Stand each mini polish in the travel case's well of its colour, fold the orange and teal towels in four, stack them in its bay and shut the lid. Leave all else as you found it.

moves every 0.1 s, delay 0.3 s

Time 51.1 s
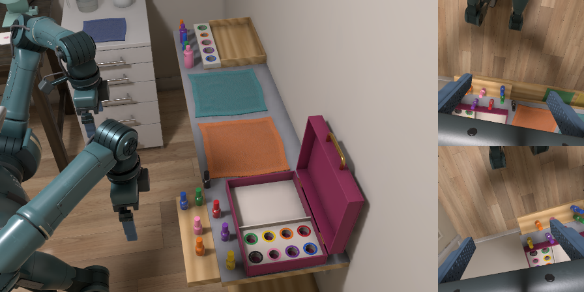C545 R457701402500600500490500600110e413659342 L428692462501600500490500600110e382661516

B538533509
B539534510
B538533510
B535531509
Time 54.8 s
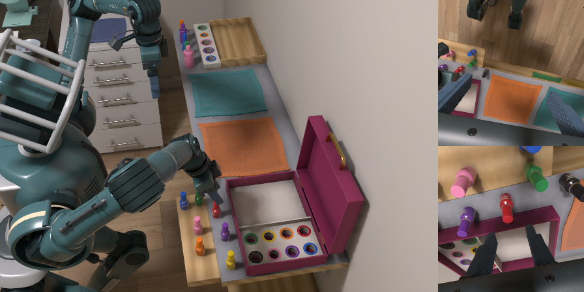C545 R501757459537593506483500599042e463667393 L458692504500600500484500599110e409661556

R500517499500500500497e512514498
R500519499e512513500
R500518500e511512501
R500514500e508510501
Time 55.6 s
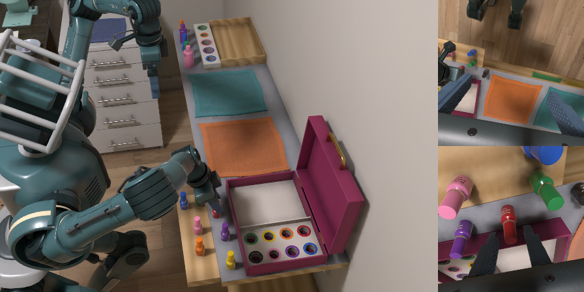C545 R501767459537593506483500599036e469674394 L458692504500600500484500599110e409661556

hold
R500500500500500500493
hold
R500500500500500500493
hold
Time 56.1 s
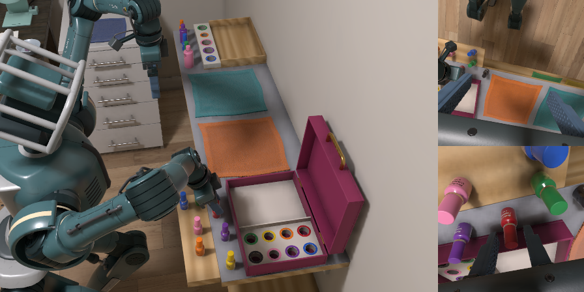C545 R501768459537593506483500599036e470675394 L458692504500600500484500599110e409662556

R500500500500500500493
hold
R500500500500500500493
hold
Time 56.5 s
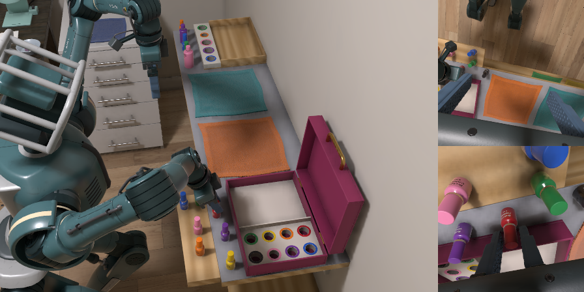C545 R501768459537593506483500599021e470675394 L458692504500600500484500599110e409661556

hold
hold
R500494500500500500494
R500487500
R500478500
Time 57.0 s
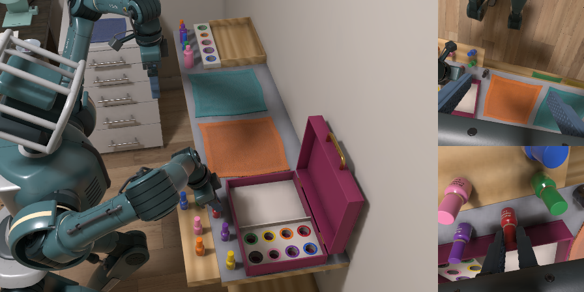C545 R501768459537593506483500599016e470675394 L458692504500600500484500599110e409661556

R501472499
R506466498
R514466496
R527477492e499500489
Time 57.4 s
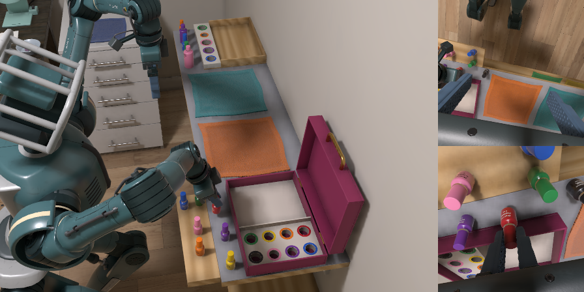C545 R501761459537593506483500599016e468673392 L458692504500600500484500599110e409662556

R537491489e505507493
R543498487e509513494
R543500487e511515496
R542500487e511514498
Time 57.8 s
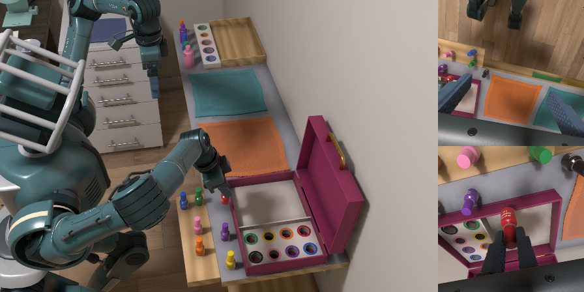C545 R509750456537593506483500599016e466671387 L458692504501600500484500599110e409661556

R542500488e511515500
R543500488e511516502
R543500487e511516505
R542499487
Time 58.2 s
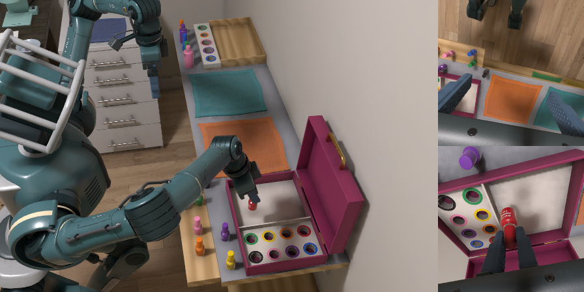C545 R526750451537593506483500599016e471677385 L458692504501600500484500599110e409661556

R542500488
R542503488
R539507489
R527516492
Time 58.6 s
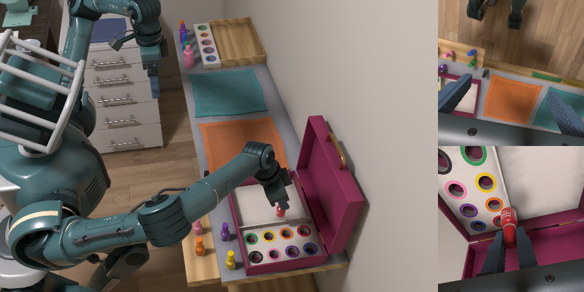C545 R547750445537593506483500599016e476685386 L458692504501600500484500599110e409661556

R514523497
R506521499
R501515499
R499508500
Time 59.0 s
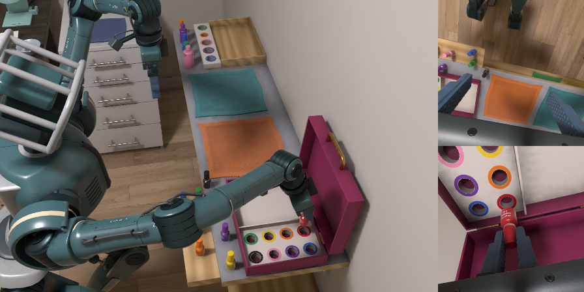C545 R560754441536593506483500599016e481694392 L458692504501600500484500599110e409661556

hold
hold
R500500501
R499502501
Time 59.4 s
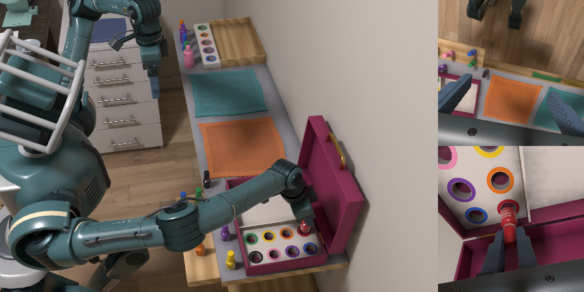C545 R561761441537593506483500599016e482698392 L458692504500600500484500599110e409661556

R499503501
R500504500
R500505500
R500507500e502507497
R500508500
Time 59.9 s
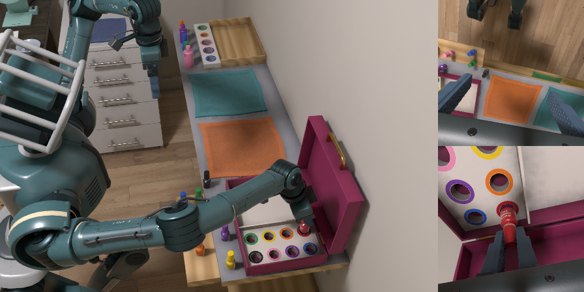C545 R561762441537593506483500599016e482698392 L458692504500600500484500599110e409661556

R500509500
R500506501
R500504500
R500504500
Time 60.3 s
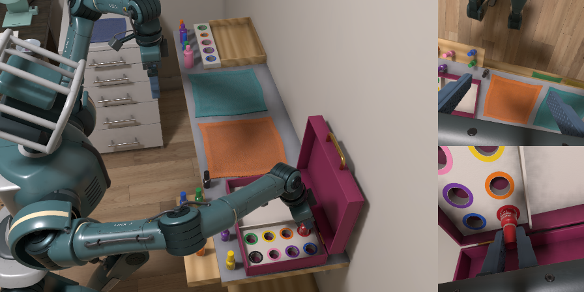C545 R561765441537593506483500599016e483700391 L458692504500600500484500599110e409661556

R500504500
hold
hold
hold
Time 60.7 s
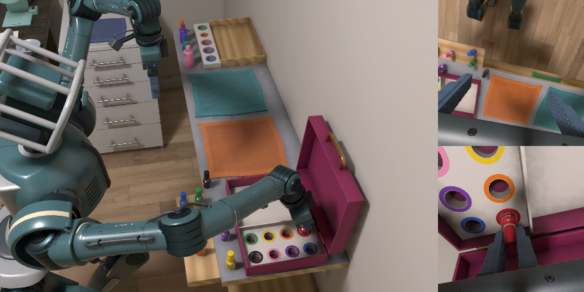C545 R561767441537593506483500599016e483701391 L458692504500600500484500599110e409661556

R500500500500500500518
hold
hold
hold
hold
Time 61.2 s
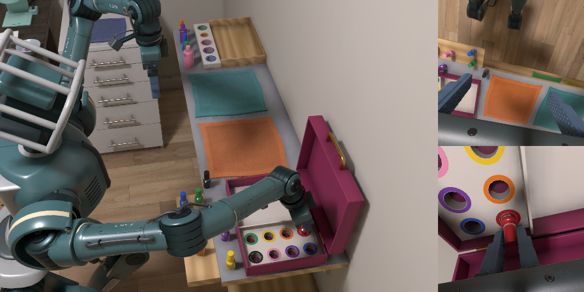C545 R561767441537593506483500599023e483702391 L458692504500600500484500599110e409661556

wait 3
R500493500
R500486500
R499477500
R497471501
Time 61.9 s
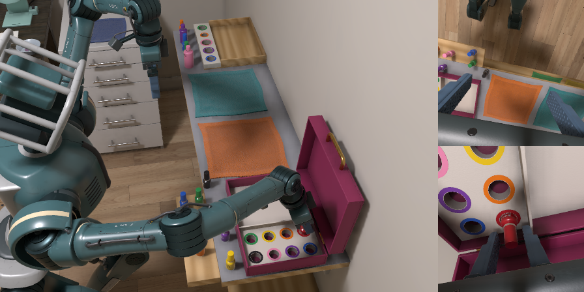C545 R561767441537593506483500599034e483702391 L458692504500600500484500599110e409661556

R485471504
R471477508
R462487511
R456496513e488478488
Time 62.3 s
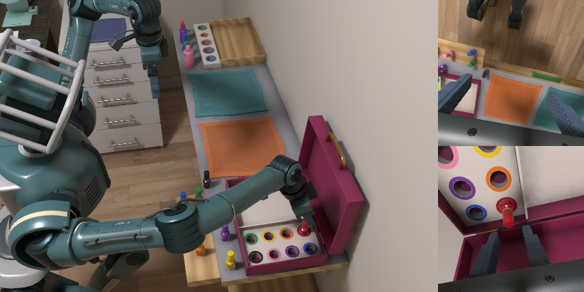C545 R560756441537593506483500599034e482698391 L458692504500600500484500599110e409661556

R454501514e488480491
R454500514e489482494
R454501514
R455501514500500501503
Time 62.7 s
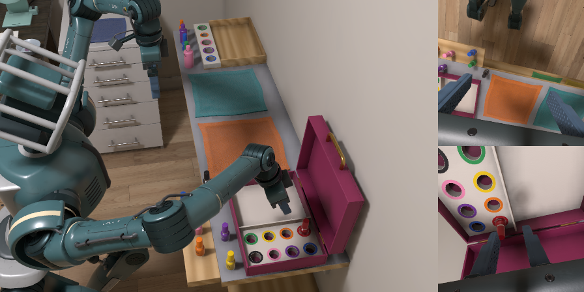C545 R545752446537593506483500599034e477688385 L458692504500600500484500599110e409661556

R454501514
R454500514
R455500514e490484507
R454500514e489483510
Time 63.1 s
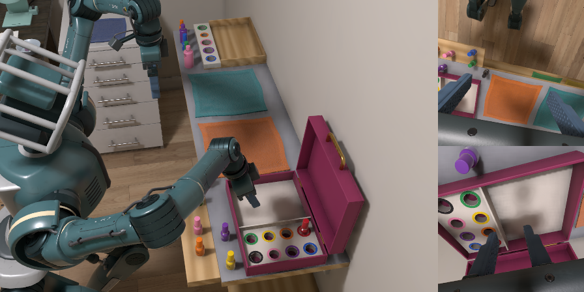C545 R523752453537593506483500599037e473681383 L458692504500600500484500599110e409661556

R454500514
R454501514
R455501514
R456502513
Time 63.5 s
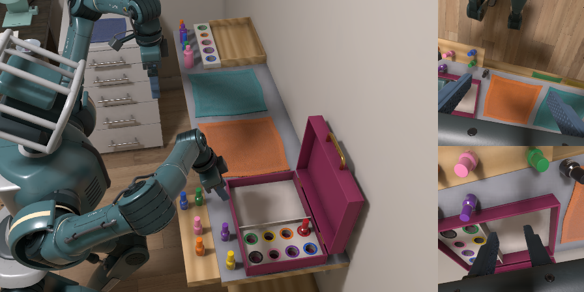C545 R502751459537593506483500599037e468674386 L458692504500600500484500599110e409661556

R462512512e493491522
R470524509
R483531505
R495531502
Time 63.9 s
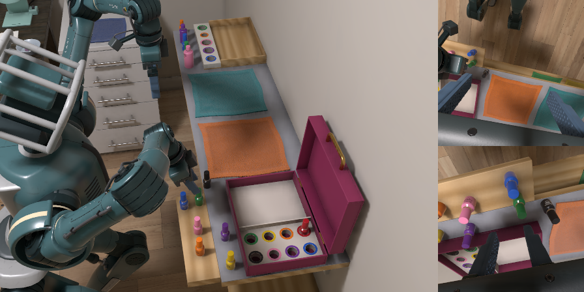C545 R485752464537593506483500599037e465669393 L458692504500600500484500599110e409661556

R500525500
R500517500
R500508500
hold
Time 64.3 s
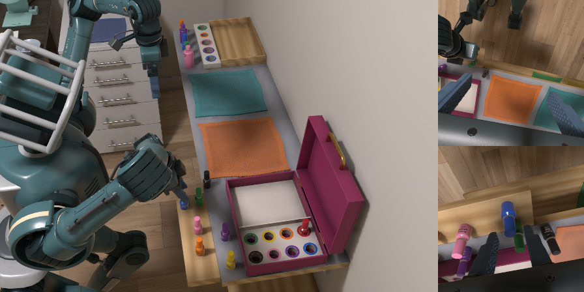C545 R477765467537593506483500599037e466670402 L458692504500600500484500599110e409662556

R500500500
hold
R500500500500500500493
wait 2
R501500500500500500493
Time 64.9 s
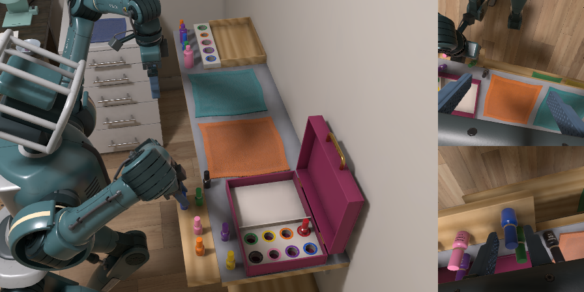C545 R477768467537593506483500599037e467672404 L458692504500600500484500599110e409662556

hold
R500500500500500500493
hold
R500500500500500500493
